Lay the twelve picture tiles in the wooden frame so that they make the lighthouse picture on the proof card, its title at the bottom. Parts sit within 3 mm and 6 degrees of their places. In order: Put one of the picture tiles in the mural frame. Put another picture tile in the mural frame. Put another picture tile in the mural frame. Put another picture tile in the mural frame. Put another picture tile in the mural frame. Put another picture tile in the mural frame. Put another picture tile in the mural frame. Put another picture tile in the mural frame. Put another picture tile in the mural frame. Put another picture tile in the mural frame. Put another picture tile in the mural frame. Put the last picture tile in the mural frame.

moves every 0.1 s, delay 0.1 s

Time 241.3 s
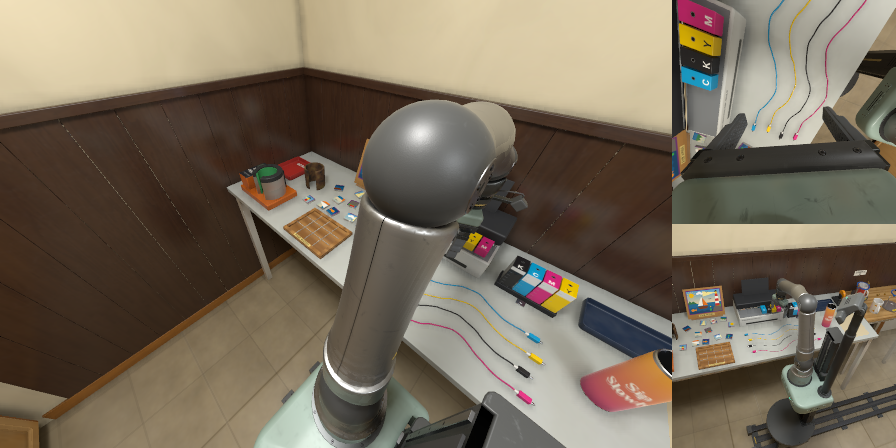C543 R574614352499600502467502406110e515525290 E455543

hold
B501500497
B504500488
B508500476
B512500465
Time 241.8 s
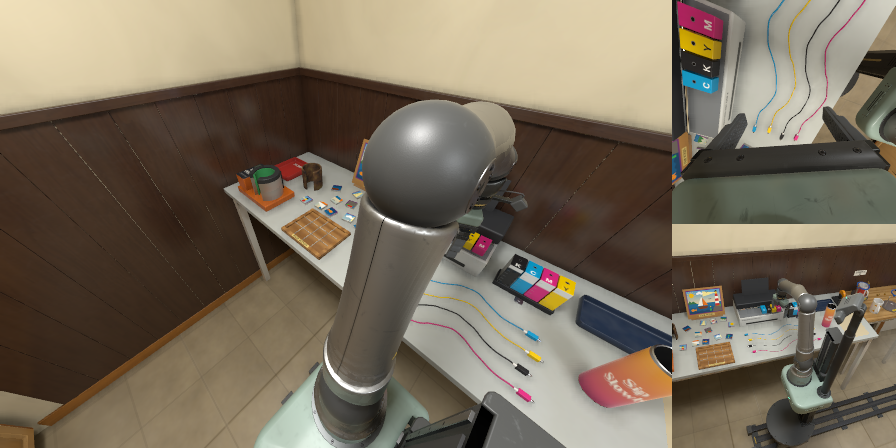C543 R574614352499600502467502406110e515525290 E455543

B515501455
B518502446
B521502438
B523503432
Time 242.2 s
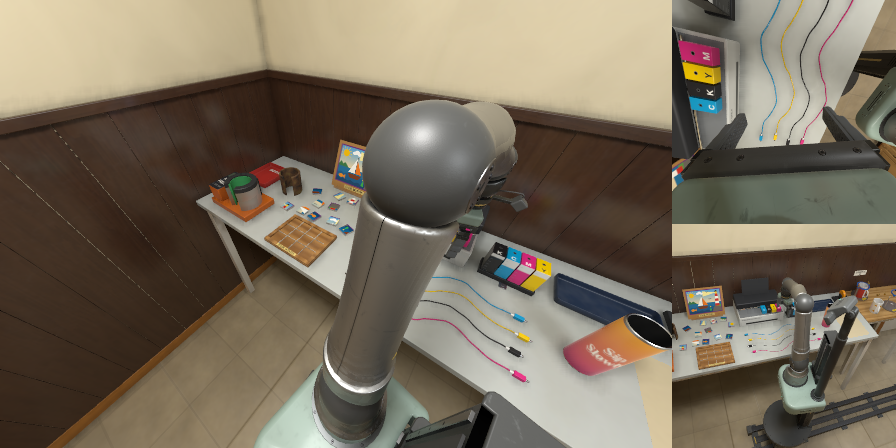C543 R574614352499600502467502406110e515525290 E455543

B524505428
B525507425
B525508424
B524509425
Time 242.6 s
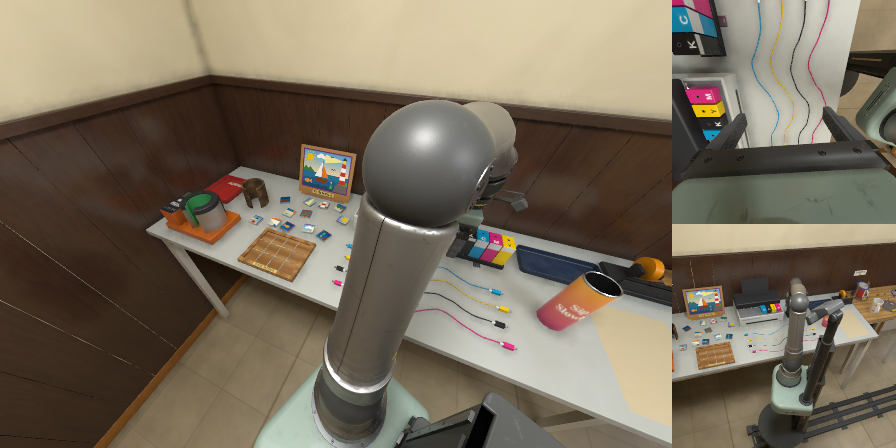C543 R574614352499600502467502406110e515525290 E455543

B522510429
B520511434
B517511440
B514510448
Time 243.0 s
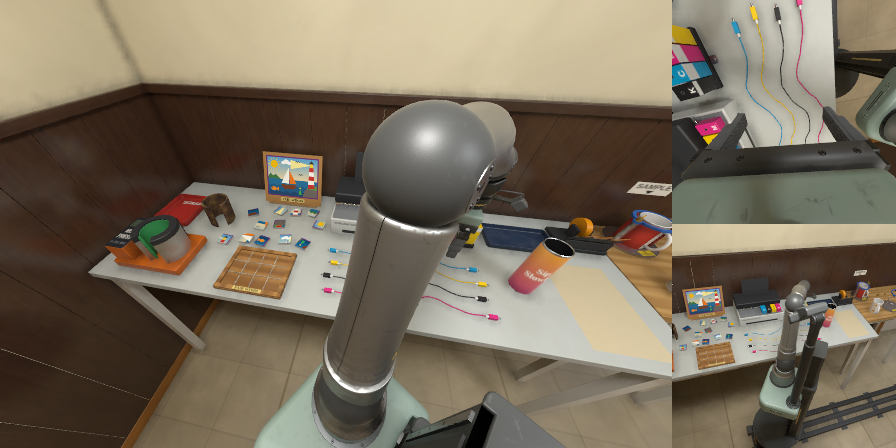C543 R574614352499600502467502406110e516525290 E455543

B511508458
B508506469
B505504479
B502502490
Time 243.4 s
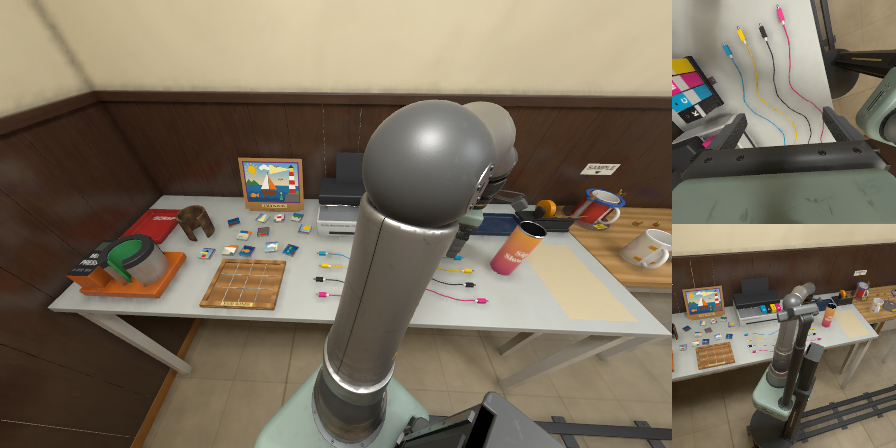C543 R574614352499600502467502406110e515525290 E455543

hold
hold
hold
hold
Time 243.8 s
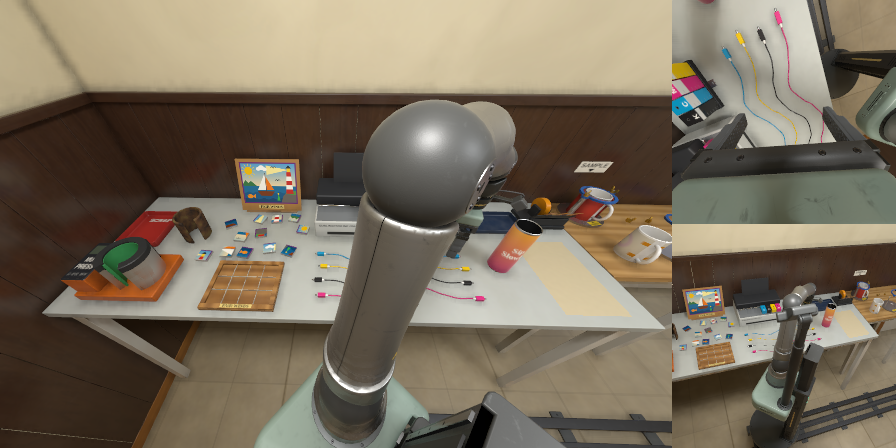C543 R574614352499600502467502406110e515525290 E455543

hold
E506500
E527502
E556505
E580507
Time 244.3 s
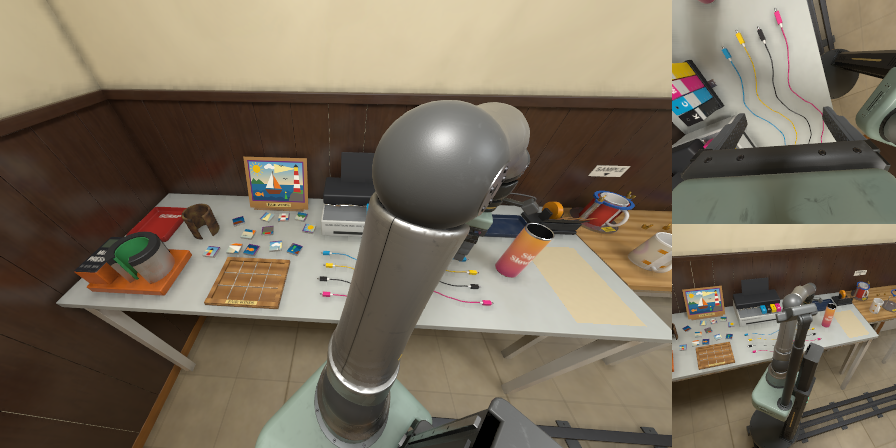C543 R582614347499600502461502408110e519525289 E458543

E585508
E567506
hold
hold
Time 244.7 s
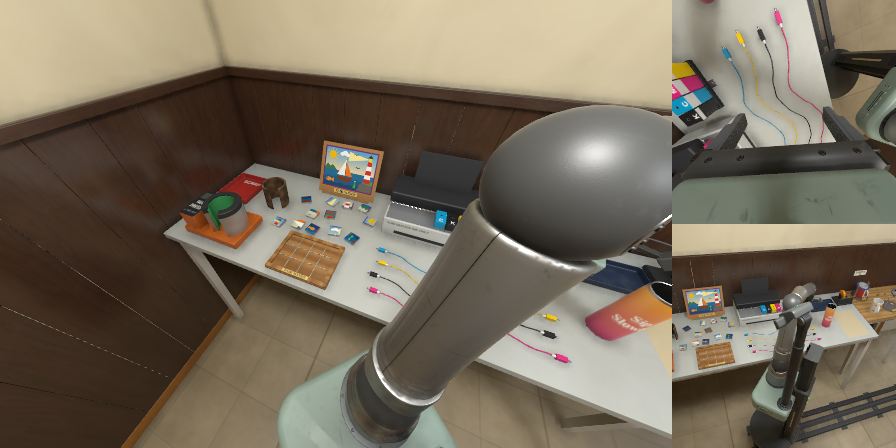C545 R616613313500600502434502425110e538524278 E477545

hold
hold
hold
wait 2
R494496506499497499460
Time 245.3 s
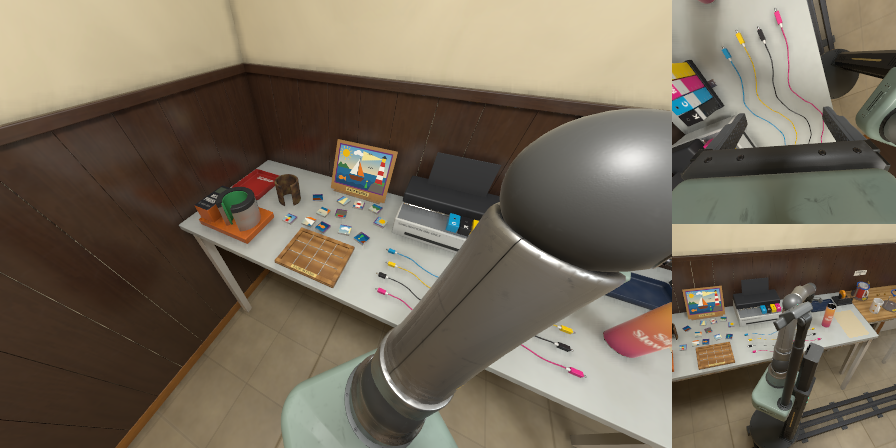C545 R619613309500600502431502428110e540524277 E479545

R486492514498493498460
R474496525498488497460
R465502534497484496485
R459507539496481495500
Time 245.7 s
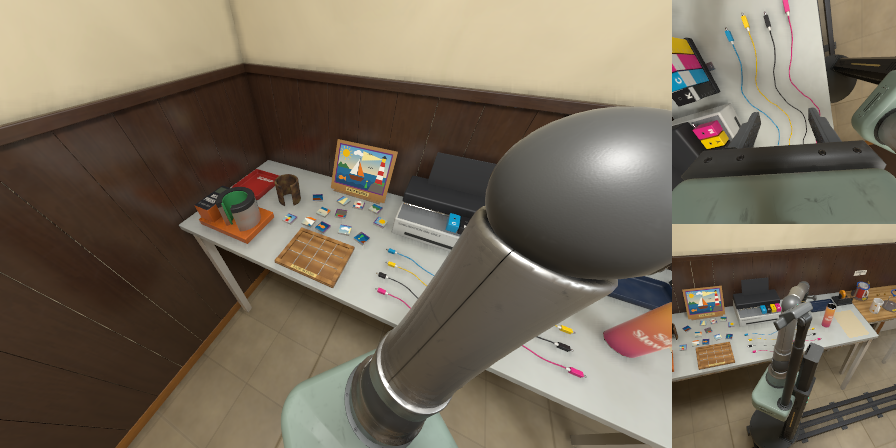C545 R611611317503600500442502419063e535524275 E479545

R459510540496480494500
R459512540497480494500
R458513540498481495500
R458514539499481495500
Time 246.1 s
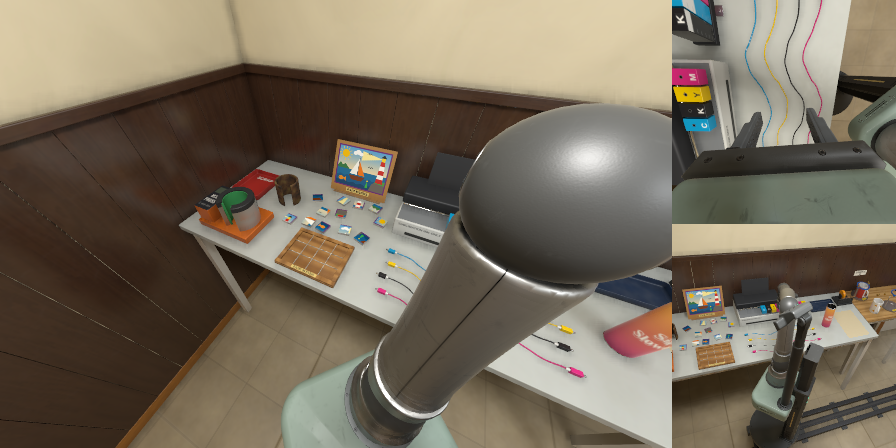C545 R592616335513599497469501405063e530523274 E479545

R459516539499481494500
R459517539499481494500
R459517540500480494500
R458518539500480494500
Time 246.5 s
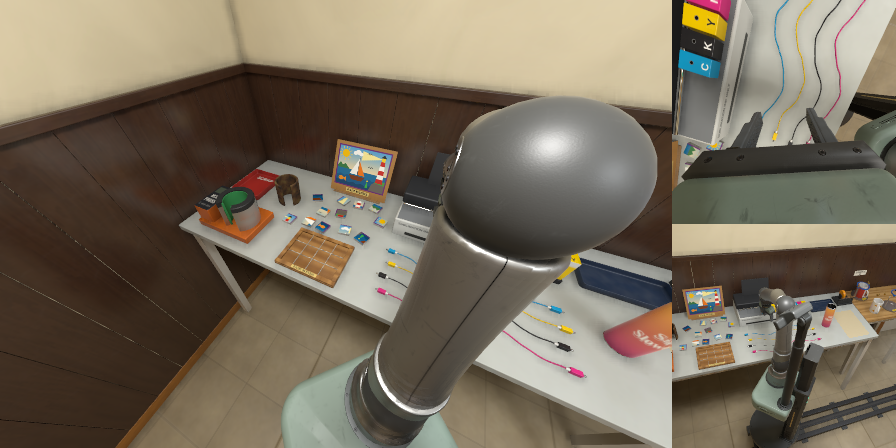C545 R574623353523597500498500400063e528523278 E479545

R458519539501481494500
R459521539501481495500
R459522539502481495500
R459523538503481494500
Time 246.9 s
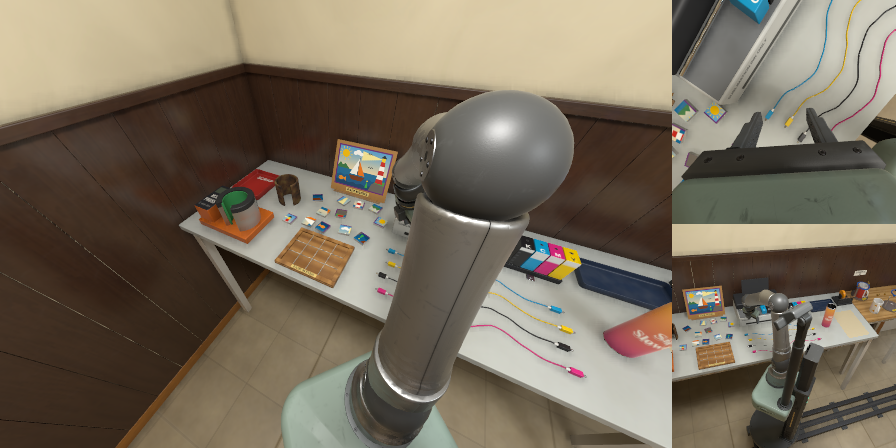C545 R555632370530595509528500404063e527525289 E479545

R459523538503481495500e496510532
R459525537503482495500e495513534
R461528536503482495500e490515535
R463531534503483496500
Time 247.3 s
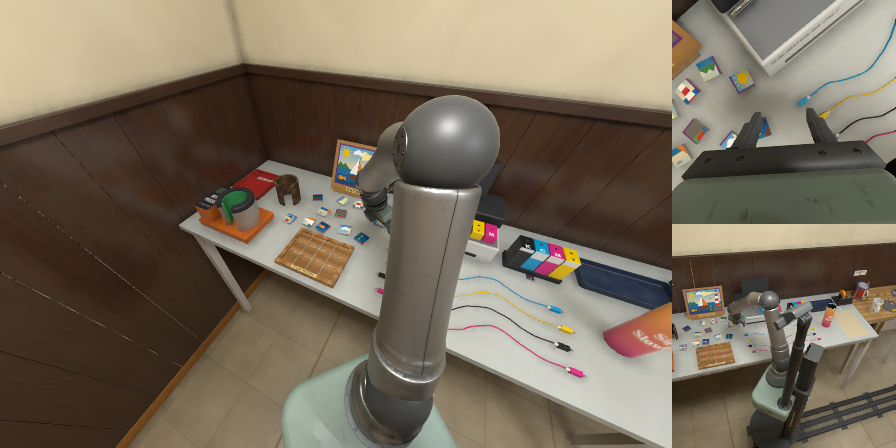C545 R537643387534591522554500416063e525530303 E479545

R467532530503485497500
R477530521503489498500
R486525512502493498500
R494516506501497499500
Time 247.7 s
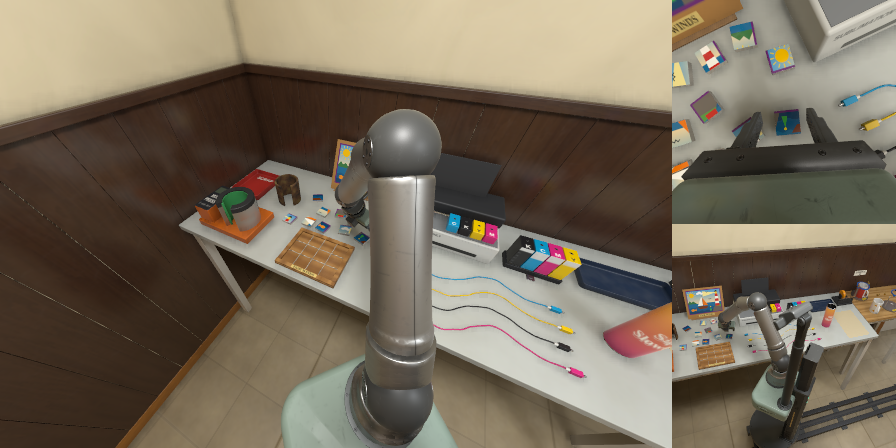C545 R524657398533589532570500429063e519538318 E479545

R498508503
hold
hold
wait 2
R501504496
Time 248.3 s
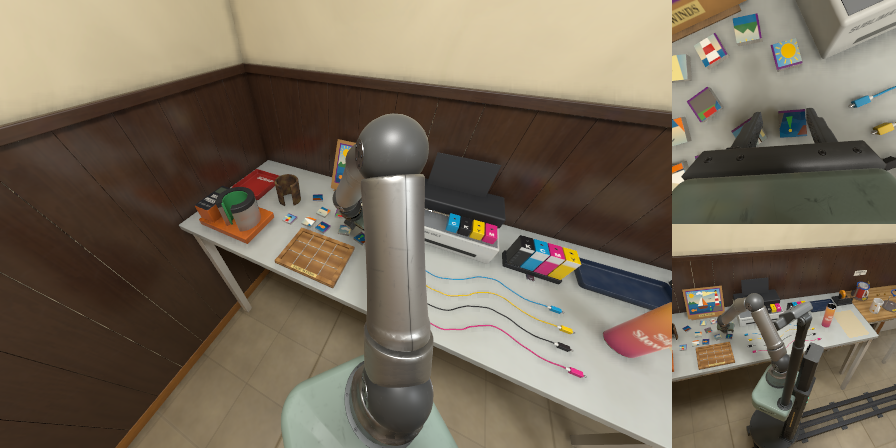C545 R523660399533589533571500430063e516540321 E479545

R502509493
R502512492
R502512492
R501511496
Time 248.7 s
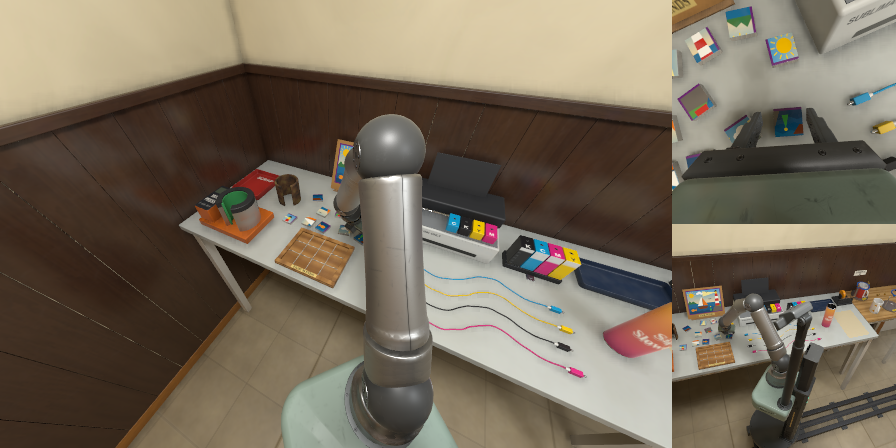C545 R524663397533589533571500430063e515541322 E479545

R501510498
R500508500
R499505500
R500503500
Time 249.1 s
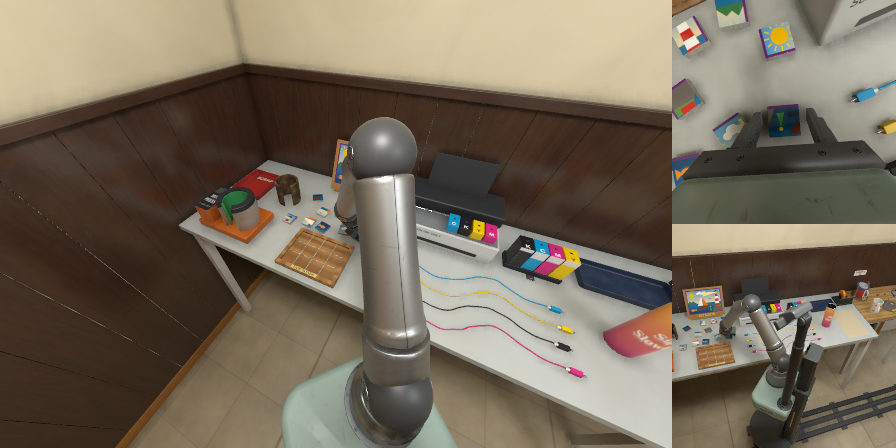C545 R524668396533589533571500430063e513542324 E479545

hold
hold
R500500500500500500475
hold
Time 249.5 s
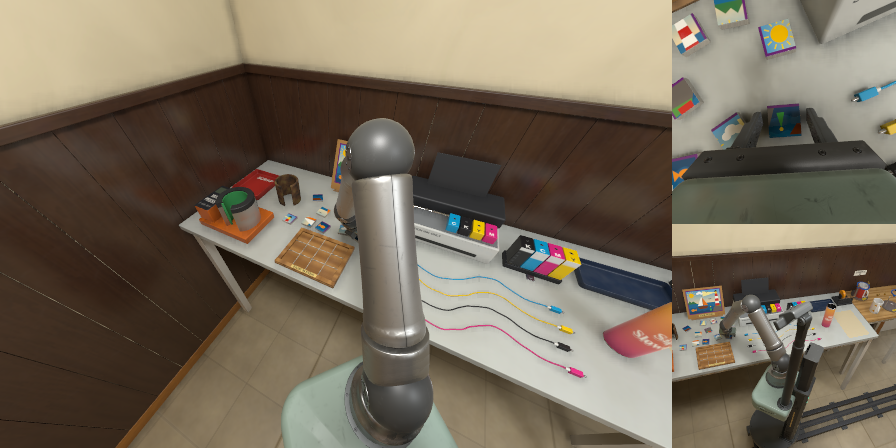C545 R524668396533589533571500430063e513543324 E479545

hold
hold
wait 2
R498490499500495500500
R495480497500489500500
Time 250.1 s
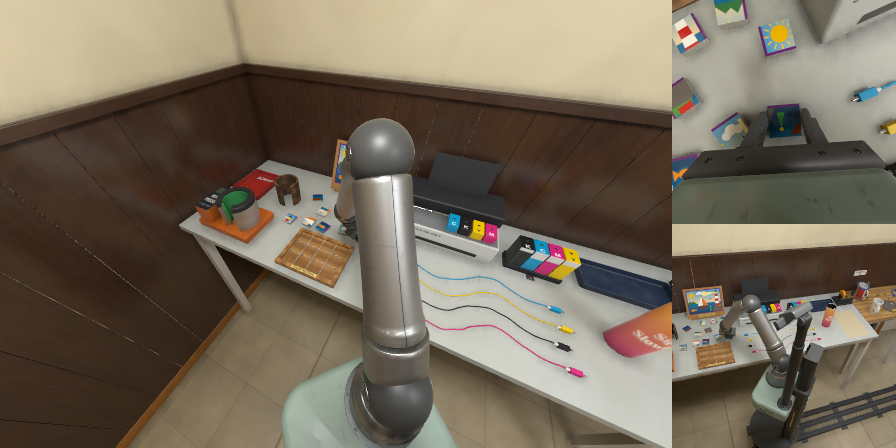C545 R524668396533589533571500430047e513543324 E479545

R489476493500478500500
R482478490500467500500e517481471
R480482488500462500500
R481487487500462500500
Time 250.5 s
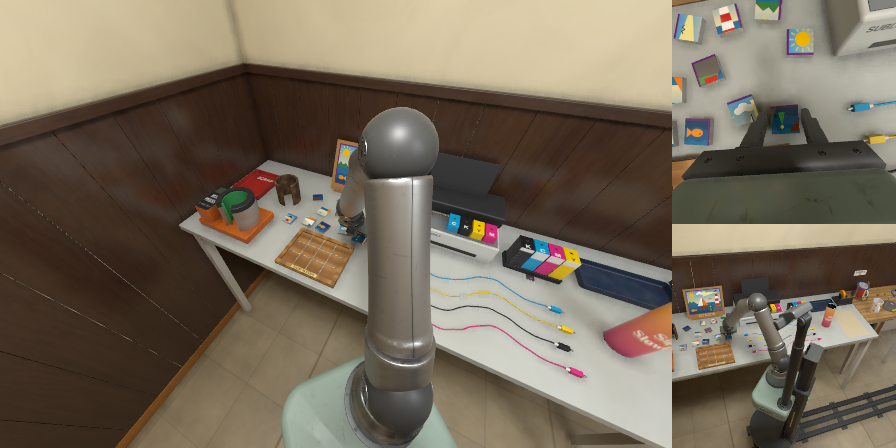C545 R519659393520589542590500457048e518535314 E479545

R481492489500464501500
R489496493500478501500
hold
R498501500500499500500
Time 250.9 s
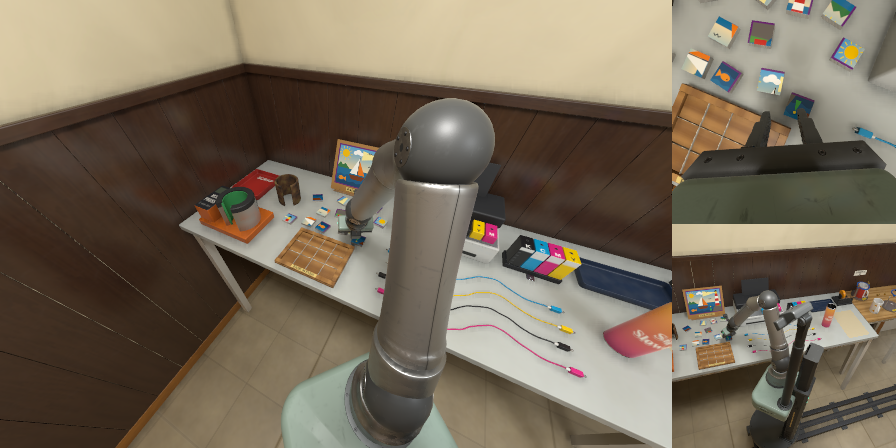C545 R512655388498588547600500504038e527532307 E479545

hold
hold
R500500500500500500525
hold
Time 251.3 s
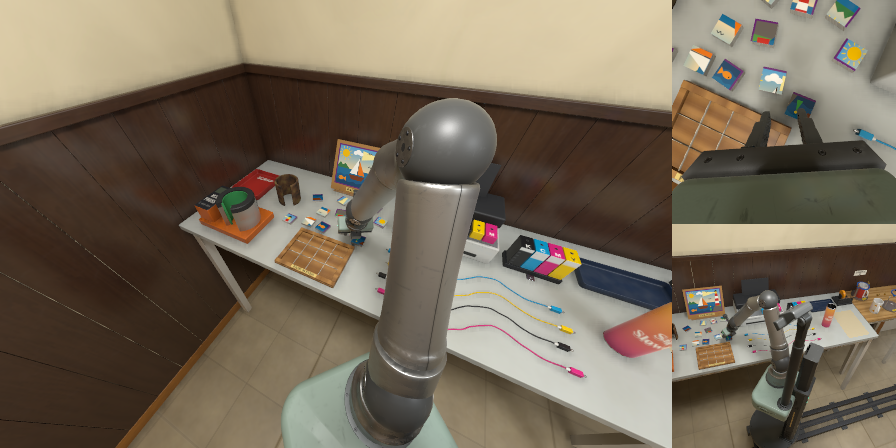C545 R512655388498588547600500505038e527532307 E479545

hold
hold
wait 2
R503501502500505500500
R507503505500512500500
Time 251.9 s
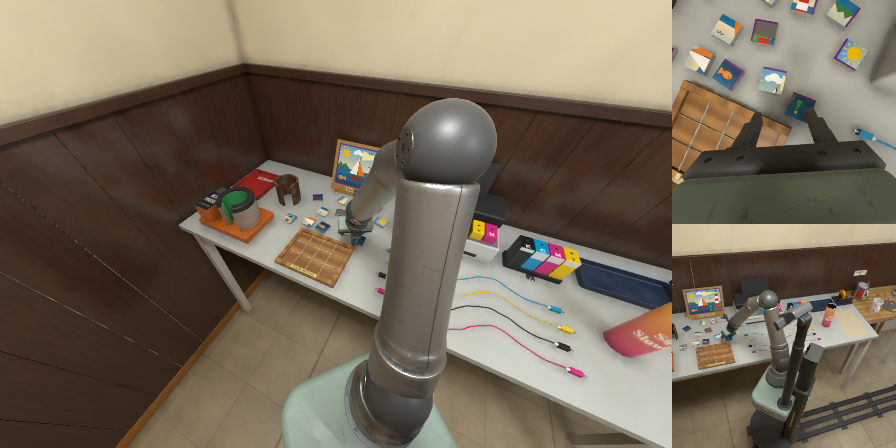C545 R512655388498588547600500505063e527532307 E479545

R511505509500520500500
R516507510499525500500
R515509509499523500500
R512510507500519500500
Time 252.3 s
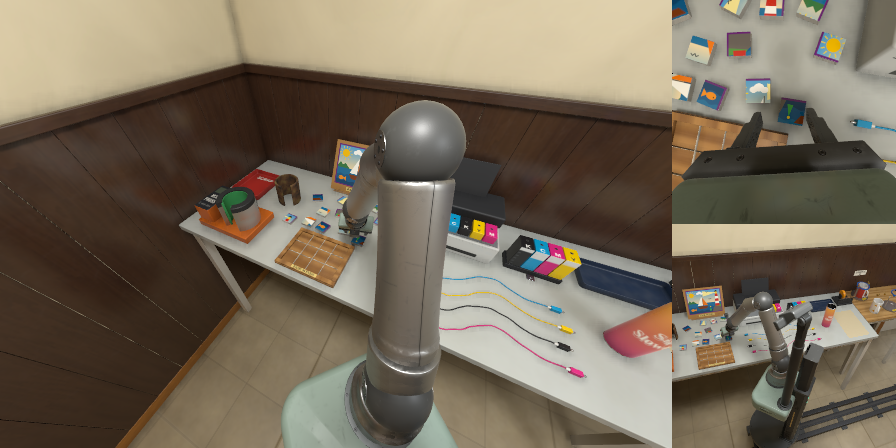C545 R517657392510589545597500477063e521533311 E479545

R506507505500511500500
R502504502500504500500
R502502500
hold
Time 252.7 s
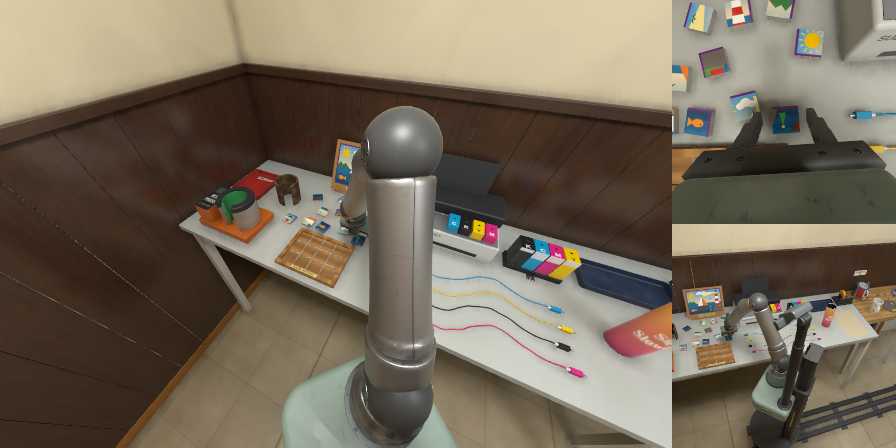C545 R520660394518589542591500459063e517536315 E479545

R500500500
hold
hold
hold
R500504500
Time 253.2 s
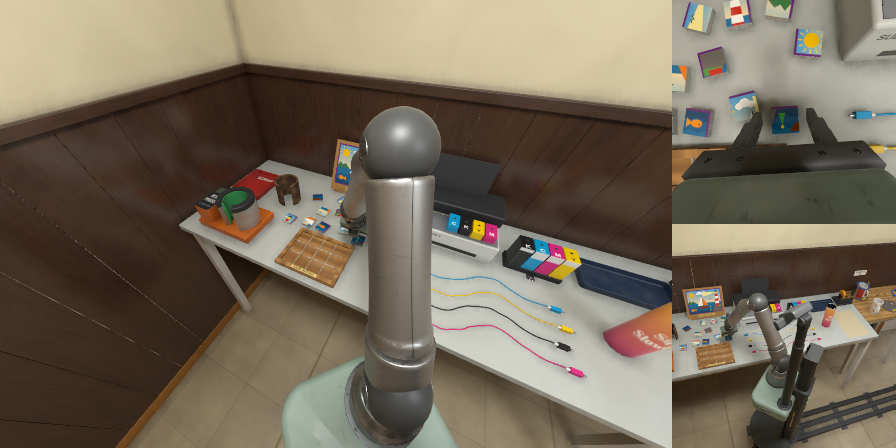C545 R520661394518589542591500459063e517536315 E479545

R500508500e498504506
R499511500e497505508
R500511500
R499510500
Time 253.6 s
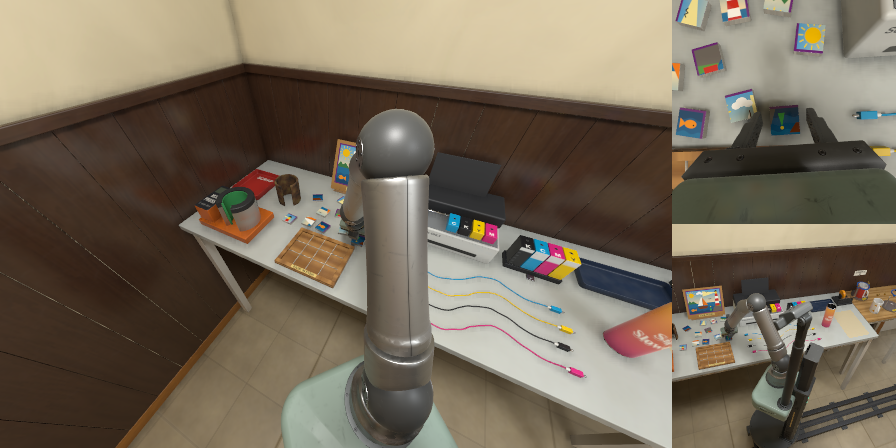C545 R520664394518589542591500460063e516538317 E479545

R500510500
R500508500
R500505500
R501502500500501500500
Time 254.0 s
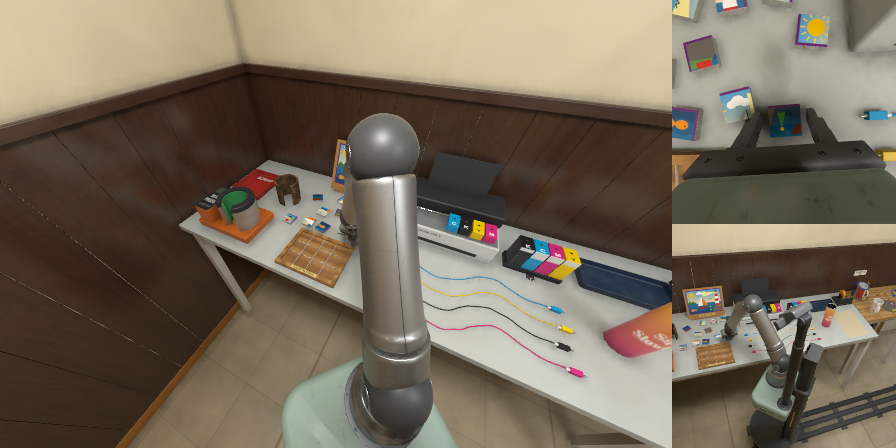C545 R520668394518589542591500459063e513540320 E479545

R500500500
hold
hold
R500500500500500500475
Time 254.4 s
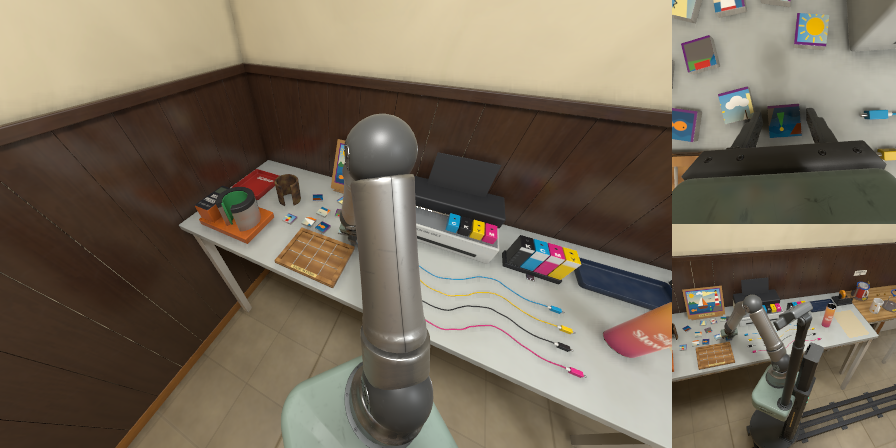C545 R520668394519589542591500459063e512540320 E479545

hold
hold
hold
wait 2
R498492499500497500500
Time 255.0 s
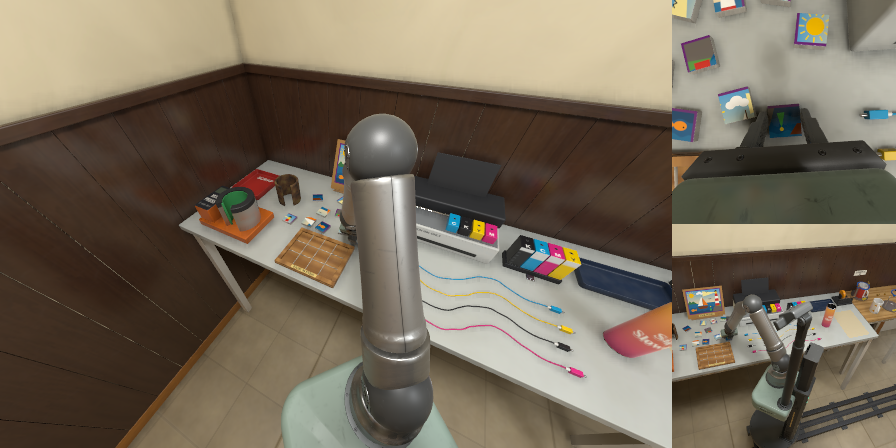C545 R520668394519589542591500459047e512540320 E479545

R496484498500493500500
R492479494500484500500
R487478491500474500500
R485481490500470500500
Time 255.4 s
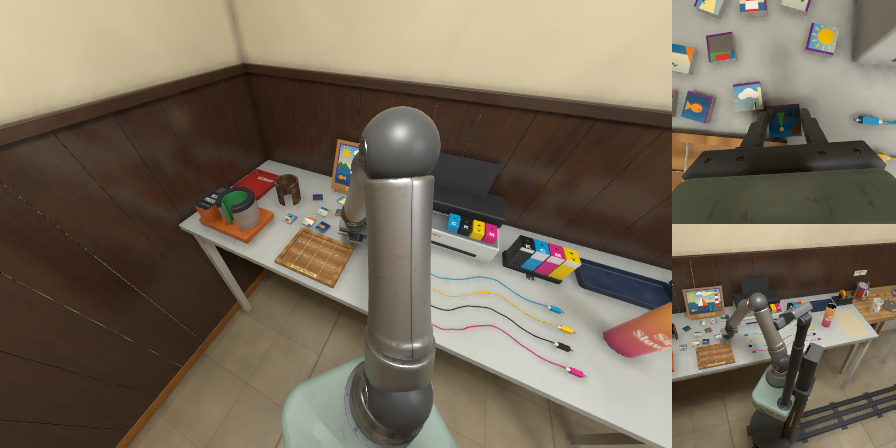C545 R517661392511589545597500476047e517536315 E479545

R485488489500470500500
R485492490500471500500e538498490
R485493490500472500500e542502493
R485495490500471500500e548507496
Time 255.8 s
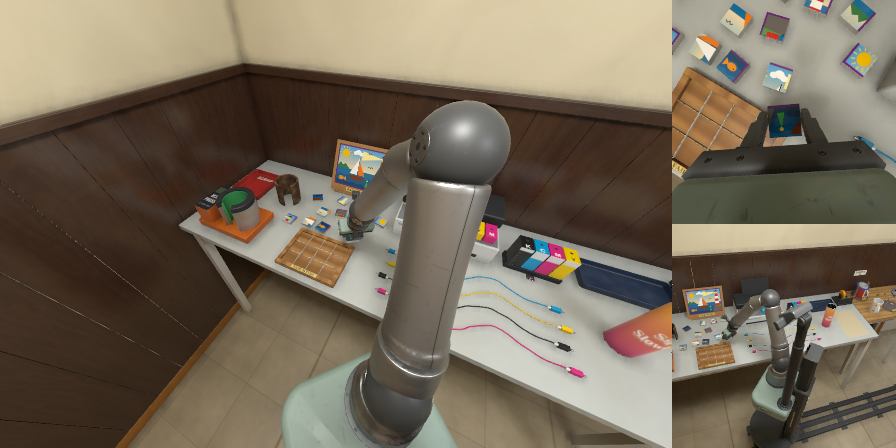C545 R511655387491589545598500521047e531532308 E479545

R484496489500470500500e554513499
R483496487499468501500e562521502
R482496487500466501500e567531505
R482497487500464501500
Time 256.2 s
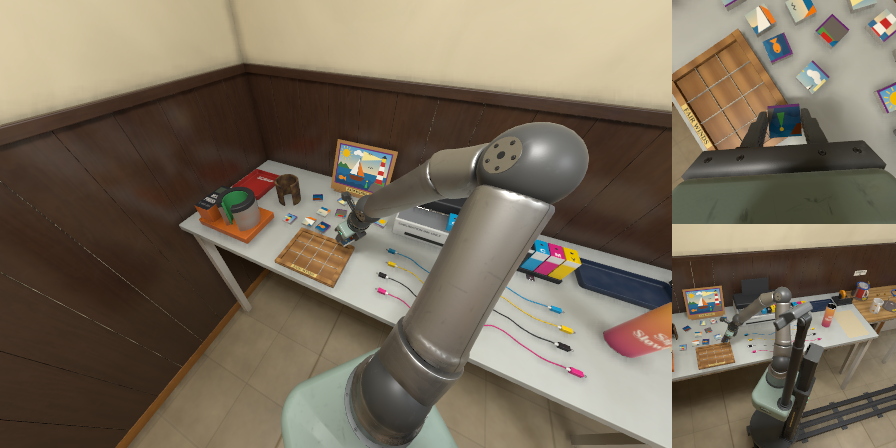C545 R503654382471589535578500563047e554538307 E479545

R482497486500464500500
R482498485500463500500
R481500485500463500500
R482501485500463501500
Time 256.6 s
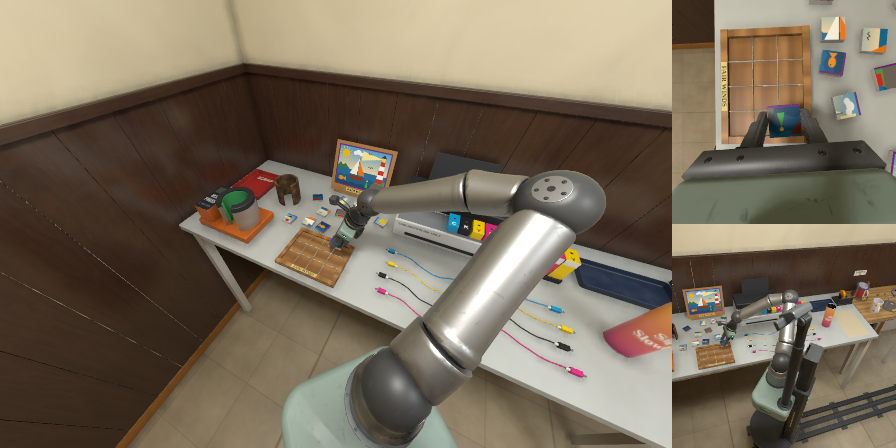C545 R495652375457589514532500595047e579556312 E479545

R482501484500463500500
R483503484500462500500
R483504484500462500500e496535530
R483504484500462500500e490532531
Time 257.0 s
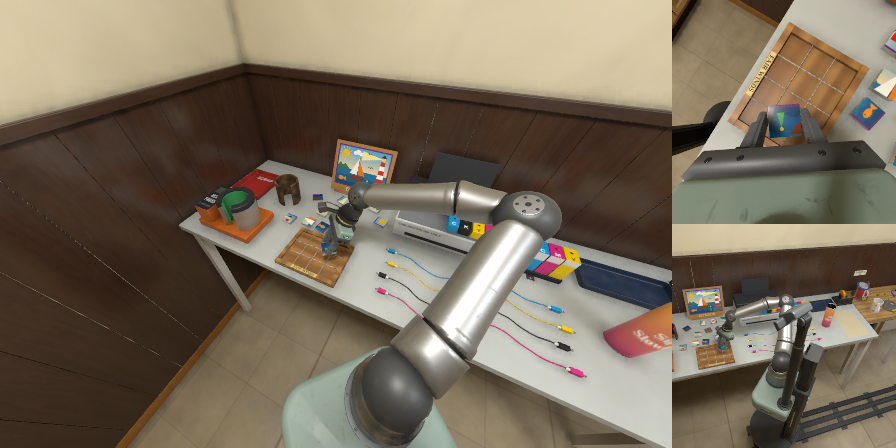C545 R489653369455589491482500598047e585574323 E479545

R484505484500462500500
R485508485500463500500
R486510486500466500500
R488511488501472500500
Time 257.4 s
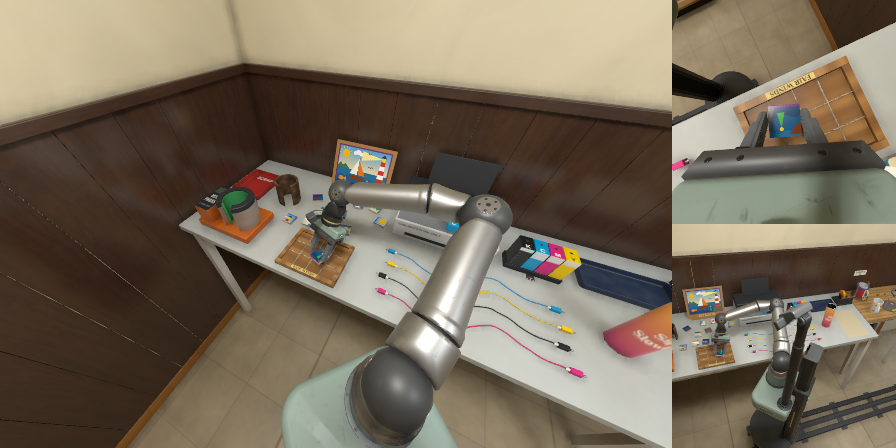C545 R481656362467589468430500572047e578586337 E479545

R491511491501479500500
R496509495500487500500e489509510
R498506498e496508505
R500503500500499500500
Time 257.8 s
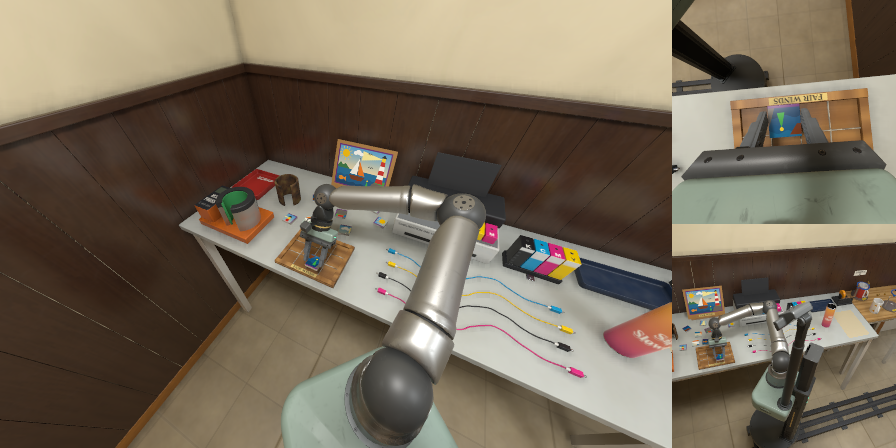C545 R478661358480589459410500544047e570591344 E479545

R500500500
hold
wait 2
R500503500
R500505500
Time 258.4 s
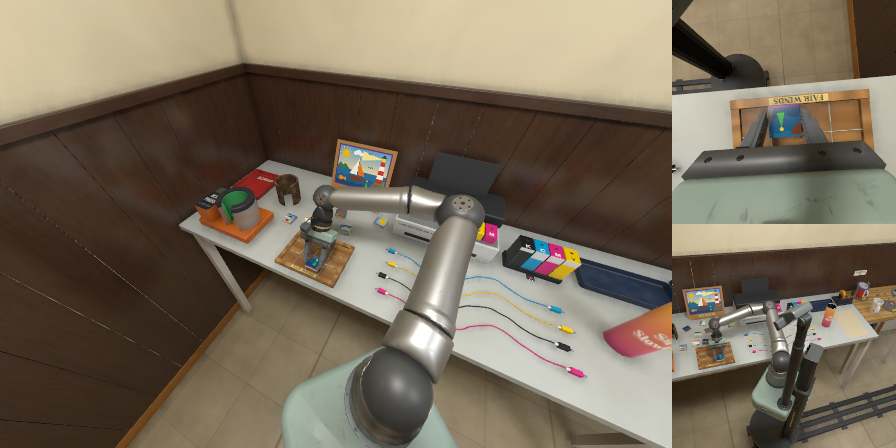C545 R478661358480589459410500544047e570592345 E479545

R500506500
R500507499
R500507499
R500506500
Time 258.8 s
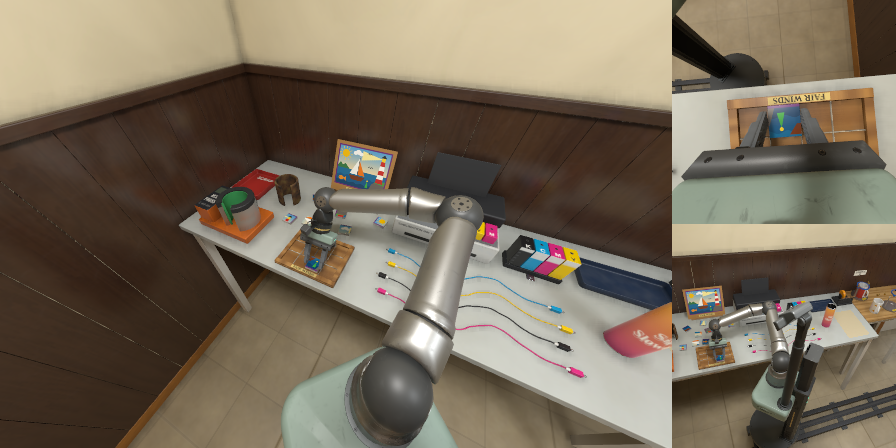C545 R477664358480589459410500544047e570593345 E479545

R500504500
R500503500
hold
hold
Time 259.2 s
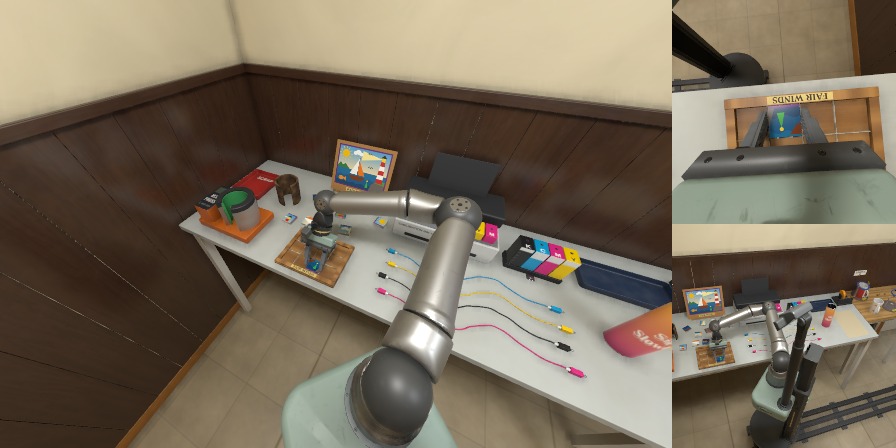C545 R478666358480589459410500544047e570594345 E479545

R500500500500500500516
hold
hold
hold
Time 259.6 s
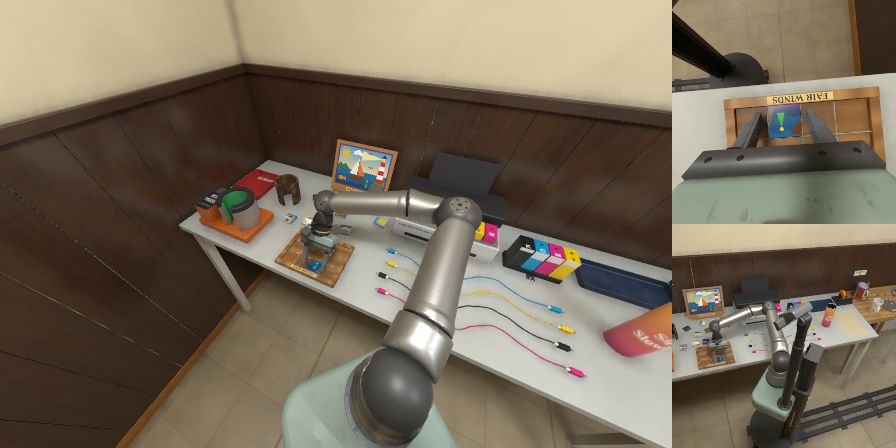C545 R478666358480589459410500544063e570594345 E479545

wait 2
R504491504501503500500
R510481509501508499500
R523478520503517498500e519482481
R534480531505526496500e526479473
